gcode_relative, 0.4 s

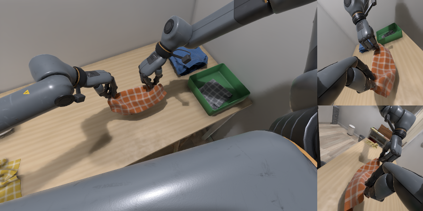R 461 -85 169, -7 -1 -100, -11 99 -1, 0, tips 16 35 124, 24 51 125, 6 50 125, -13 48 121. L 450 88 177, -8 -1 -100, -57 82 4, 0, tips 17 -40 124, 24 -55 124, 6 -53 126, -13 -48 121. Base. Camera 111 -17 663, 44 -12 -89, -26 -96 0

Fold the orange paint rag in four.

T1 G91 G1 X-6.2 Y-6.4 Z2.7 A-0.2 B0.3 C-0.4 S0.0
T2 G91 G1 X-4.8 Y-6.3 Z3.7 A0.0 B0.3 C-0.1 S0.0
